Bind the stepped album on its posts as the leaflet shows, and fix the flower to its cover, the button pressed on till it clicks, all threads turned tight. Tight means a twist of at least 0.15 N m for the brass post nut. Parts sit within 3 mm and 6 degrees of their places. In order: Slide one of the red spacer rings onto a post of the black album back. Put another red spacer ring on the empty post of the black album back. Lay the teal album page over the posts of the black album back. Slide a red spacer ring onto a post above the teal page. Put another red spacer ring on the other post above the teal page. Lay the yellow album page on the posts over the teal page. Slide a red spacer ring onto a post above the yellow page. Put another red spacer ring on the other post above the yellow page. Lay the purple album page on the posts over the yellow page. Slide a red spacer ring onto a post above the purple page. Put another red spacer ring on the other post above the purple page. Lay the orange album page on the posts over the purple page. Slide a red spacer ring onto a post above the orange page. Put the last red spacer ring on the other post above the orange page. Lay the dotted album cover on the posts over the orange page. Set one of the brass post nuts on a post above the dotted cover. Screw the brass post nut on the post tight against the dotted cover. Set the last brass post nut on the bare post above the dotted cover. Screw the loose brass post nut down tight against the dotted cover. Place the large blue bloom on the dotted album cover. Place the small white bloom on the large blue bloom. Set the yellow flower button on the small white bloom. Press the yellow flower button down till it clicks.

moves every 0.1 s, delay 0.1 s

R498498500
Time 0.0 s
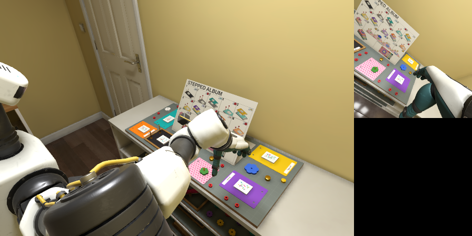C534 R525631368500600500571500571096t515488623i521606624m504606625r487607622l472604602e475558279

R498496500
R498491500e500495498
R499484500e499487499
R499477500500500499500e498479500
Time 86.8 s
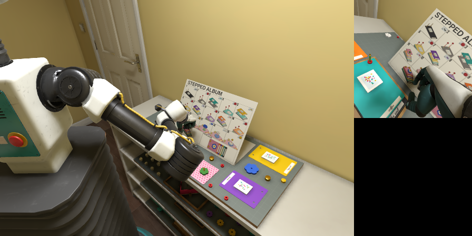C534 R497672458492600504548500588010t518529606i518565607m507544574r490540566l478539560e494615353

B480464472
B480464472
B480465472
B481466473
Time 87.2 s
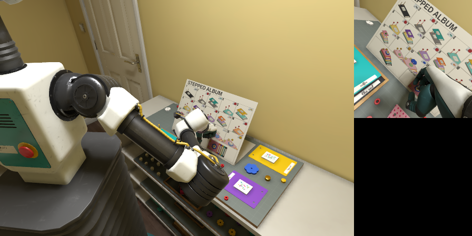C534 R516672440492600505554500584010t518529606i518565607m507544574r490540566l478539560e503615339

B483468475
B484470476
B485473478
B487476481
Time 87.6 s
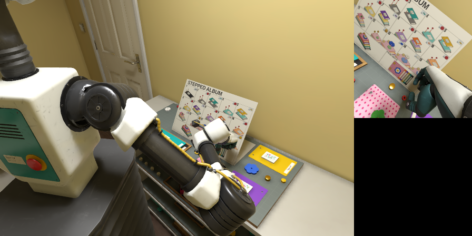C534 R533672422492600506561500580010t518529606i518565607m507544574r490540566l478539560e513615321

B489480484
B491484488
B493488490
B496492494
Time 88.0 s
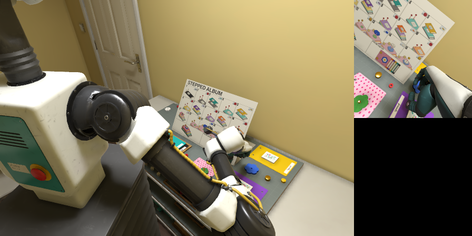C534 R543672410493600506564500577010t518529606i518565607m507544574r490540566l478539560e519615309

hold
hold
hold
hold
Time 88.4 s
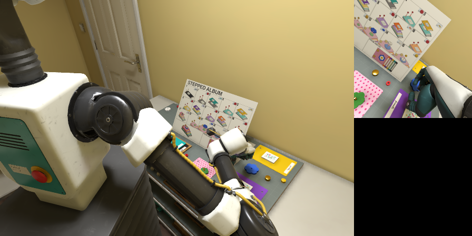C534 R544672408493600506565500576010t518529606i518565607m507544574r490540566l478539560e520615306

hold
hold
R506500504t499490501i499511500
R514502508501501501500t498484505i498516505
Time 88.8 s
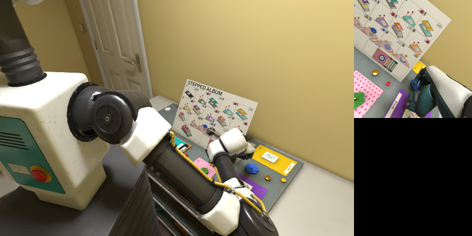C534 R545672408493600506565500576013t517527606i517567607m507544574r490540566l478539560e520615307

R526504514502502502500
R536507518502503503500t499492503i499507503
R546509523504504504500t499497501
R554511526505505505500
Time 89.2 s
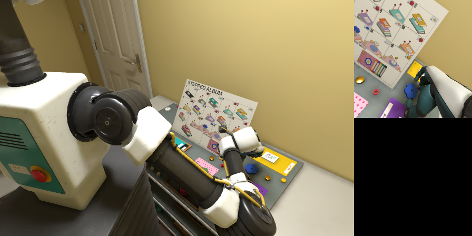C534 R557675413489599509567501574034t516513611i516581612m507544574r490540566l478539560e522617312

R556510527505505505500
R553510526505505505500
R544508521504504503500
R536506517503503502500
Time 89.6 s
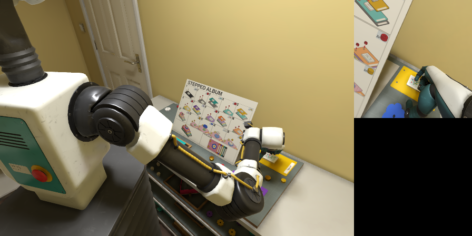C534 R582680424482597518572501569035t515512611i515581612m507544574r490540566l478539560e523623336

R525504512502502501500
R517502508
R507500504
R501498501
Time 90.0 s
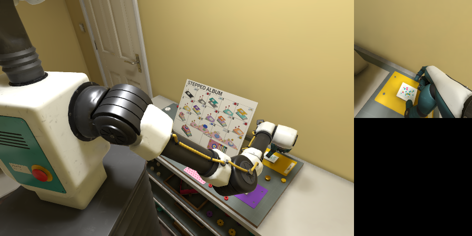C534 R590682428481596520573501568035t515512611i515581612m507544574r490540566l478539560e524622346

hold
hold
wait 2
R499497499
hold
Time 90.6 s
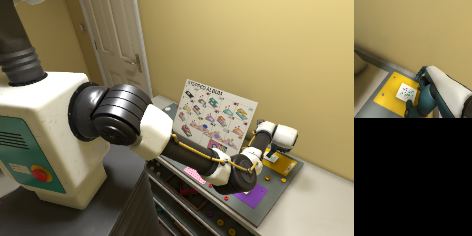C534 R591682428481596520573500568035t515512611i515581612m507544574r490540566l478539560e524622347

hold
hold
R499504499
R499510499
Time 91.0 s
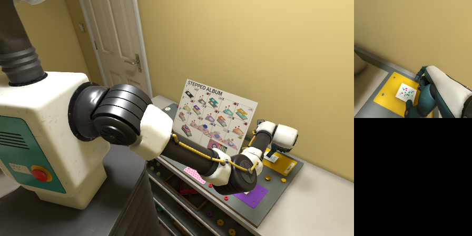C534 R591682428481596520573500568035t515512611i515581612m507544574r490540566l478539560e524622347

R499516500
R499519500501501500500
R498518499
R498512499
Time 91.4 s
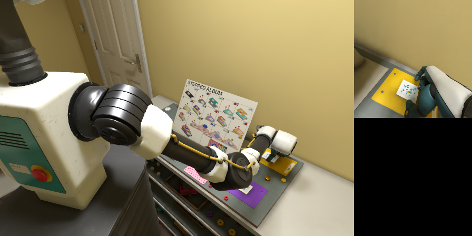C534 R591690428481596521574500567035t515512611i515581612m507544574r490540566l478539560e522623352

R499507499
R499504500
R499501500
hold
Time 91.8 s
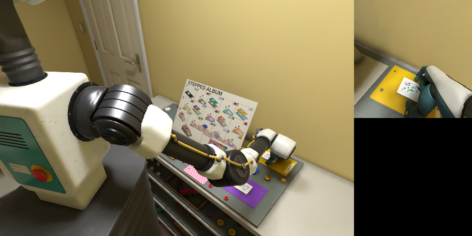C534 R591693428481596521574500567035t515512611i515581612m507544574r490540566l478539560e521623354

hold
R498501499t501505496i501495496
R498502499
R498502500
R498500500t500503499i499502500
